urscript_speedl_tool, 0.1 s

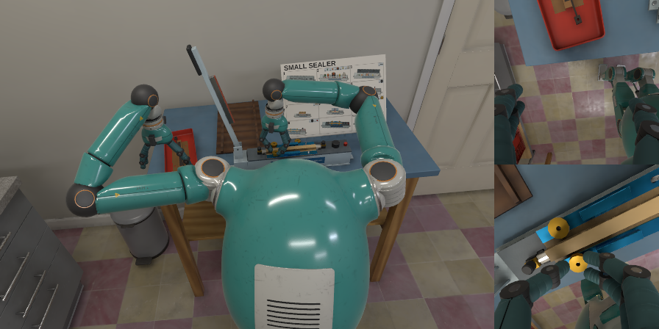R 45 732 906, -1 100 -2, 94 0 -35, 16, tips 0 -17 145, 12 16 146, -12 16 146. L -308 652 771, 0 100 0, 99 0 -11, 126, tips 0 75 145, 12 -74 147, -12 -74 147. Base. Camera 826, -5 66 75, 100 8 0

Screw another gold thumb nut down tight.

speedl(in_tool([-0.002, -0.004, 0.006, 0.00, 0.00, 0.00]), a=5) # right
rq_move(228) # right
set_thumb([0.000, -0.015, -0.002]) # right
set_index([0.000, 0.000, 0.000]) # right
set_middle([0.000, 0.017, -0.002]) # right
speedl(in_tool([0.000, 0.000, 0.000, 0.00, 0.00, 0.00]), a=5) # left
rq_move(0) # left
set_thumb([0.000, 0.000, 0.000]) # left
set_index([0.000, 0.000, 0.000]) # left
set_middle([0.000, 0.000, 0.000]) # left
set_base([0.000, 0.000, 0.00])
